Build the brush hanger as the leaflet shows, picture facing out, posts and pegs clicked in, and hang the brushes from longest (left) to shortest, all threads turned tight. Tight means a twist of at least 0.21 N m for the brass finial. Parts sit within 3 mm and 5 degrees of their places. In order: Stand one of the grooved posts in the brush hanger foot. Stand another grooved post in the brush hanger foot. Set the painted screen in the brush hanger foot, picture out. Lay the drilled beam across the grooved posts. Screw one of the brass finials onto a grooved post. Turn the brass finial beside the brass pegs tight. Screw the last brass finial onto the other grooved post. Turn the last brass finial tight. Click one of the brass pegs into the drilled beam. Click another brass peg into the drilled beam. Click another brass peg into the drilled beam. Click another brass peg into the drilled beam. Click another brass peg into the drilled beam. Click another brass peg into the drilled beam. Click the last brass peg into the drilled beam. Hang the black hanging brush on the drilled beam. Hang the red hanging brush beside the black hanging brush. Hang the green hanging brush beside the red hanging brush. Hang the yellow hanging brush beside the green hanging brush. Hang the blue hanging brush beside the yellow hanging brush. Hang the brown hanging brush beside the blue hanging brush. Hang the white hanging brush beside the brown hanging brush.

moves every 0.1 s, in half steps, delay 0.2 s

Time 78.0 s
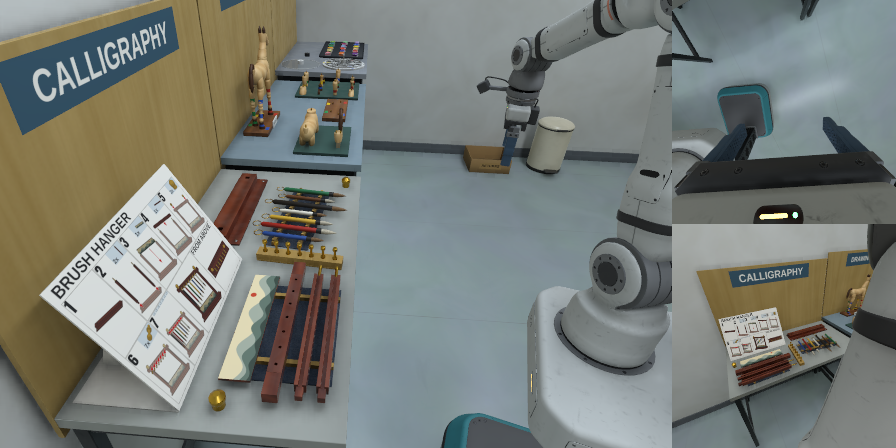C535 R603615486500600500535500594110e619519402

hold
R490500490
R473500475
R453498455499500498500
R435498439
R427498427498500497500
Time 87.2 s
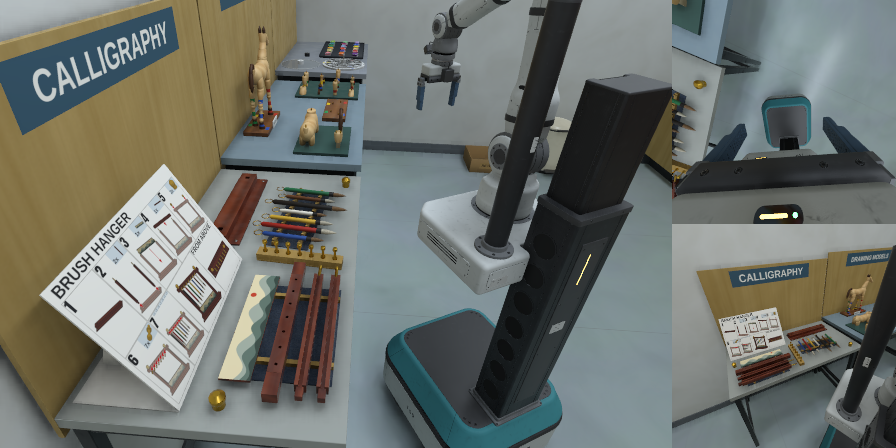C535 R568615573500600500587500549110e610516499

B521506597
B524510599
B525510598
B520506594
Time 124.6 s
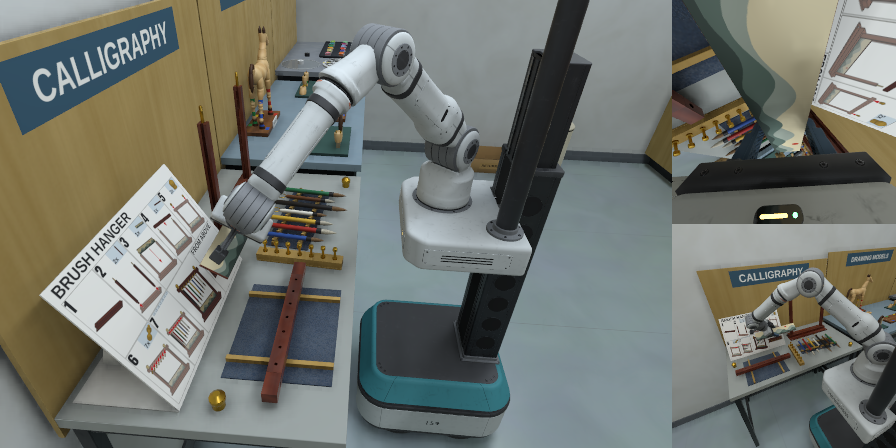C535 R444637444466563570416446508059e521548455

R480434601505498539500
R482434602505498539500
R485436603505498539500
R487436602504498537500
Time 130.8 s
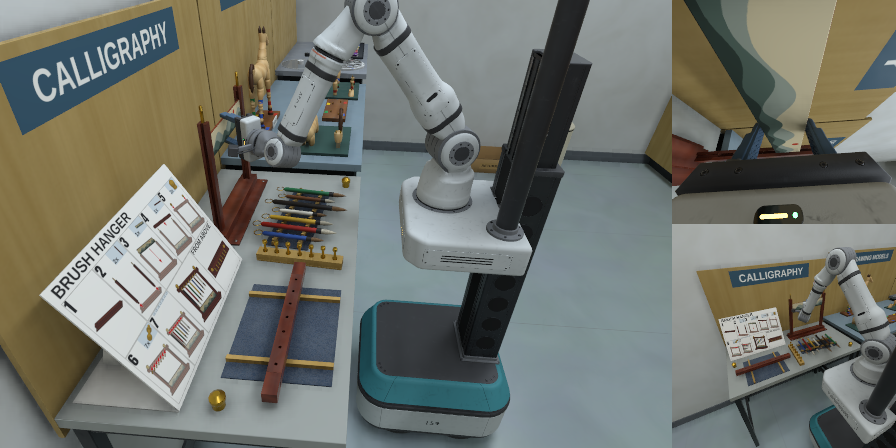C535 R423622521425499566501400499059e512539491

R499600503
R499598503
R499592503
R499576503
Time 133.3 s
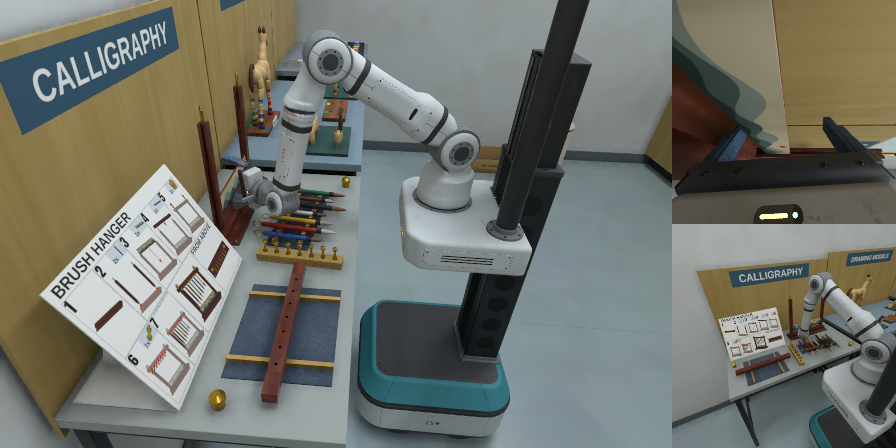C535 R421653521426510567487401500110e494559488

R514502499499500486500
R523492497
R527480498
R525468499
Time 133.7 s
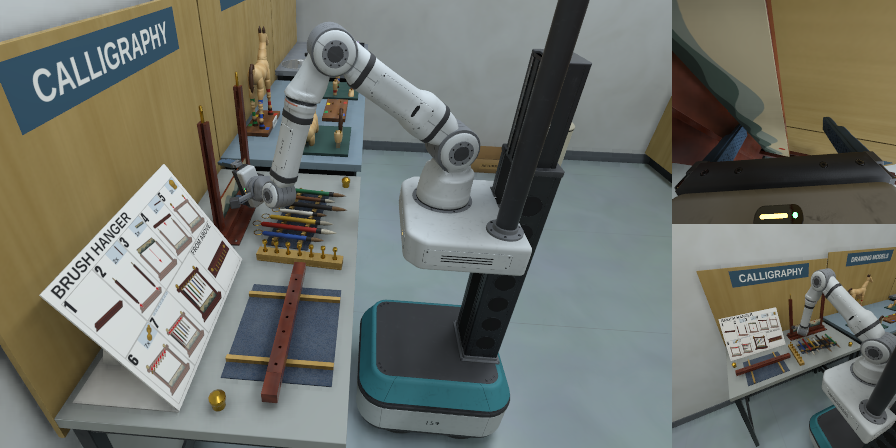C535 R421655521428521566473404501110e497555489

R517468500
R508482499
hold
R500500500
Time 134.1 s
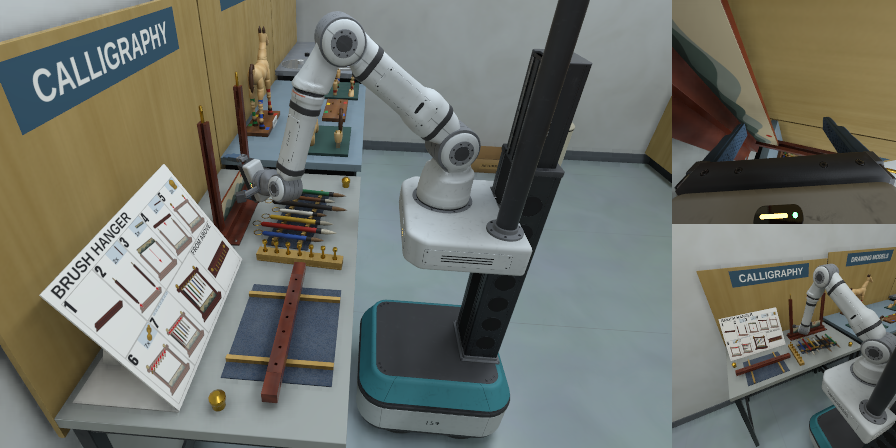C535 R426650521428521566473404501110e501550489

hold
R502498499500500500460
R507486495500500500460
R514474488501500497460
R523472467501502491500
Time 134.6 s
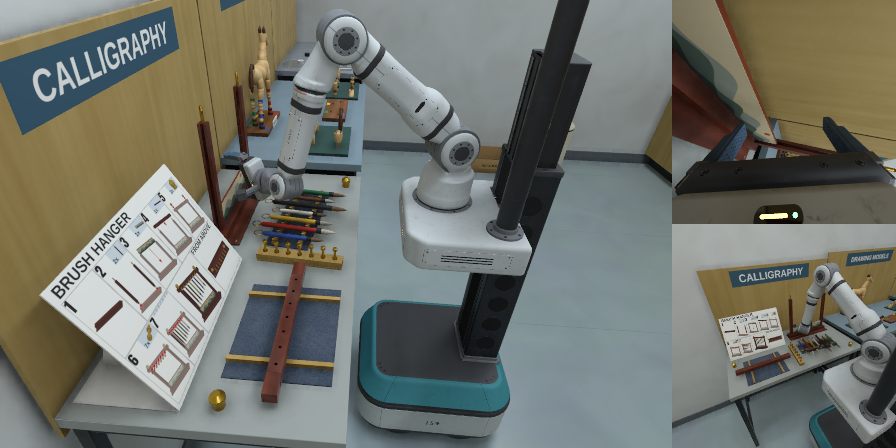C535 R426649520428521566473404501110e502550489

R529482443502504482500
R529498417501506476500
R528510403502506471460
R529516396501504470460
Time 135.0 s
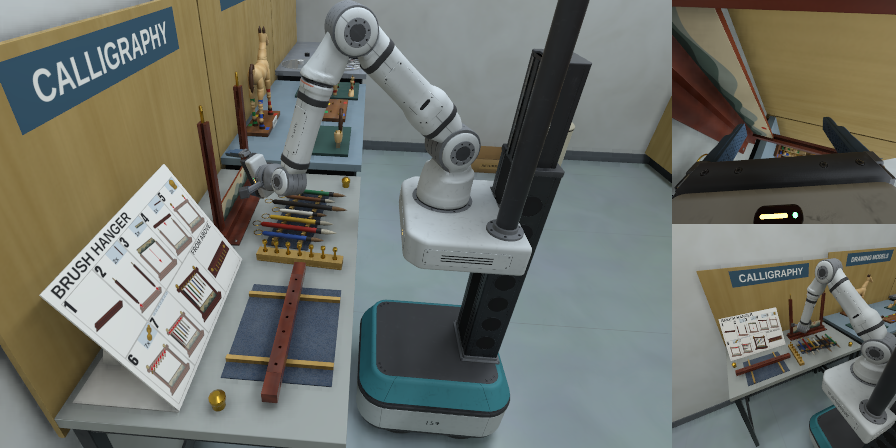C535 R431645510432528568463407501099e508544483

R531516393500504468460
R533516394500504468460
R533518394500504468500
R536516395498504468500
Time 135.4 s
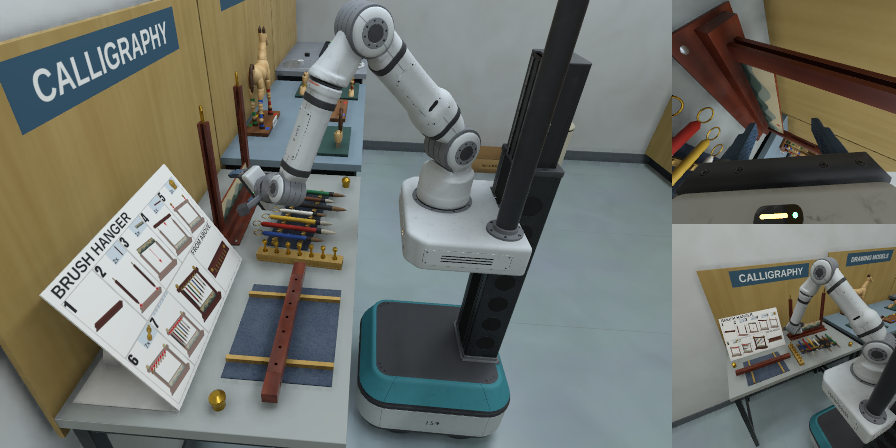C535 R438648489442541570444417502063e513544471

R538514396498502468500
R538514396497502467500
R540514396497502467500
R540512396496502467500
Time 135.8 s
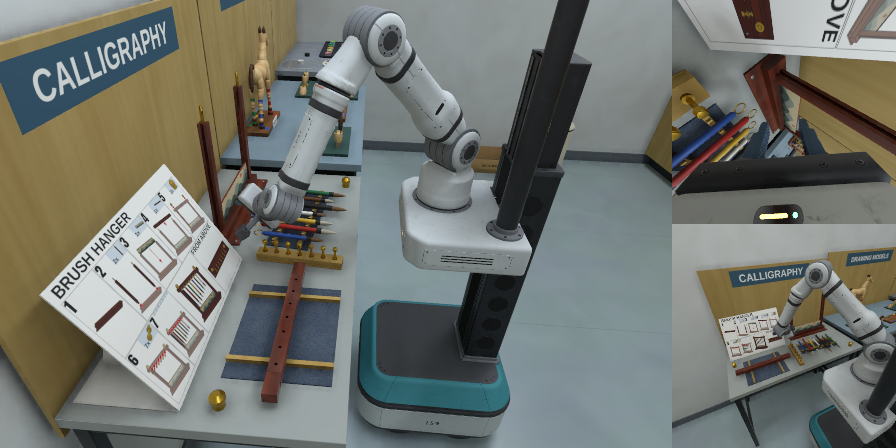C535 R445652468454553571427432504041e517546461

R542512395496502467500
R543512397496502467500
R545514396495500465500
R547514397493500466500
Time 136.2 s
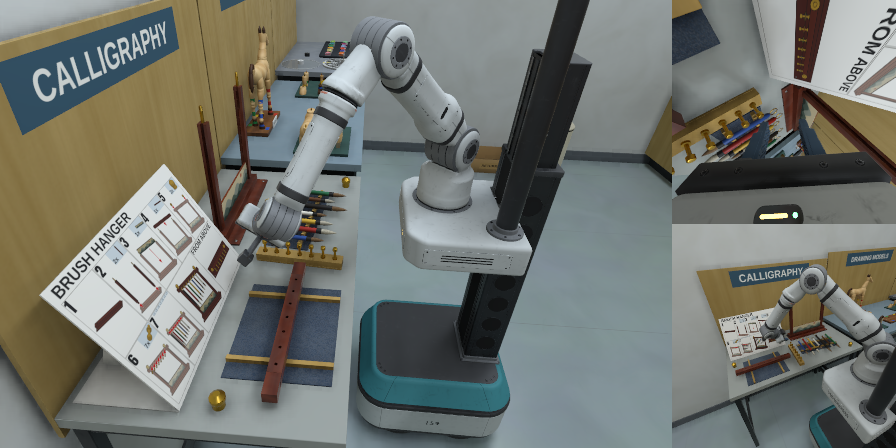C535 R453654449467563570415448506041e520551451

R547514397493500466500
R548518399493500466500
R548520399493500466500
R549524403491500467500
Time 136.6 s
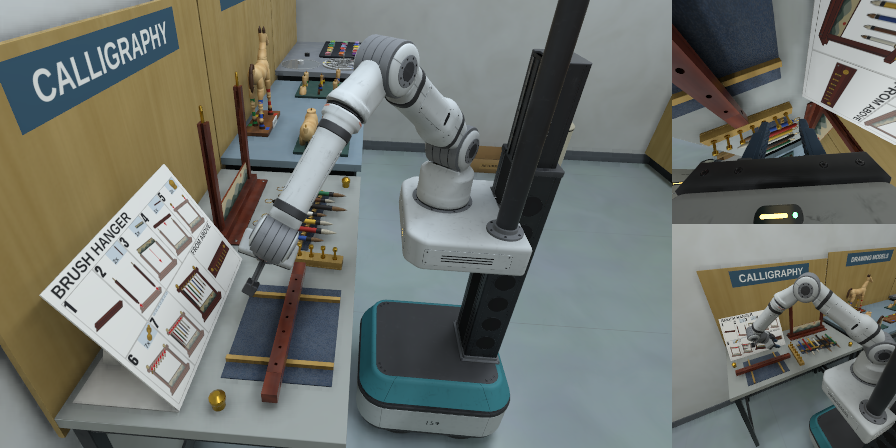C535 R464657426485573567404473508041e521558442

R548528405492498469500
R542528421491498473500
R532526440494500479500
R518514469496500489500
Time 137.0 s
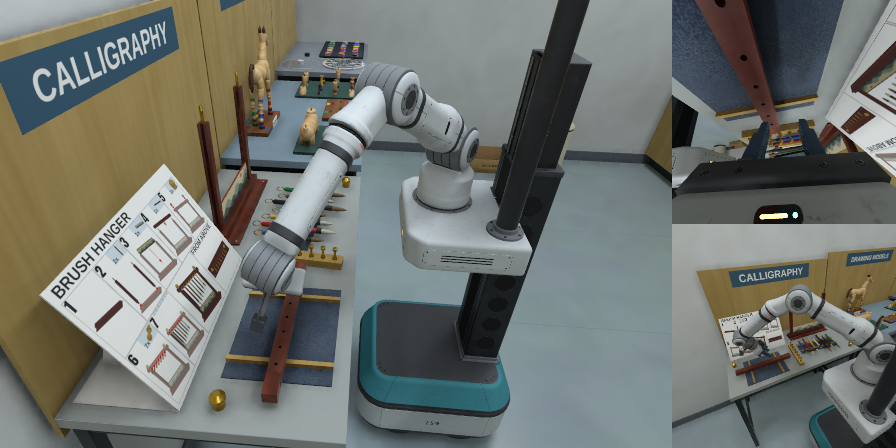C535 R472662409499577563401492507041e521569434

R506506489
hold
hold
hold
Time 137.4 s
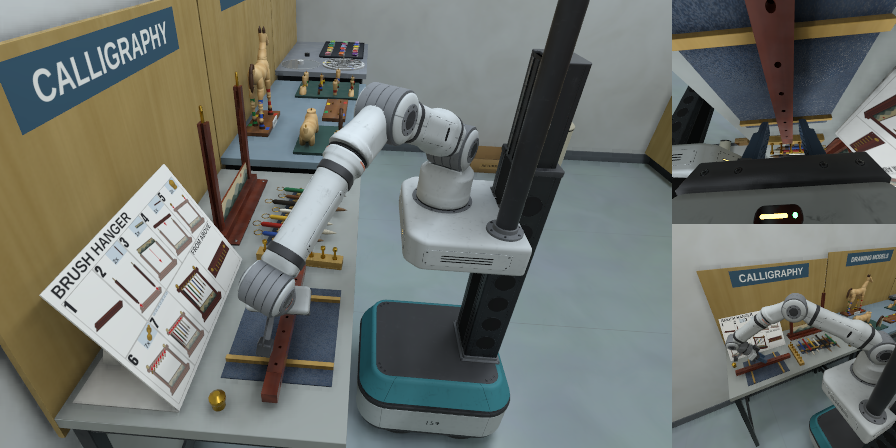C535 R476664403504579561400500507041e521572432

hold
R500512500
R500526496
R500538496
